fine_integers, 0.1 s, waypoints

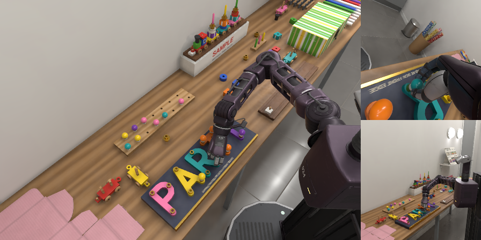R 363 -161 73, 6 1 -100, 17 98 2, 18, tips 13 23 104, 20 53 105, 6 54 105, -8 35 47, -18 35 43. Base. Camera 486 366 994, 2 -61 -79, -100 -3 -1
36280,-16115,7337,2660,30675,215,1820,1285,2287,10432,1960,5349,10465,560,5386,10480,-844,3507,4725,-1808,3459,4332,0,0,0

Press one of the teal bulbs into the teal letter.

36300,-16120,7682,2653,30720,190,421,1445,3711,10053,1867,4796,10309,494,4724,10240,-862,3479,4739,-1738,3368,4326,-83,-33,0
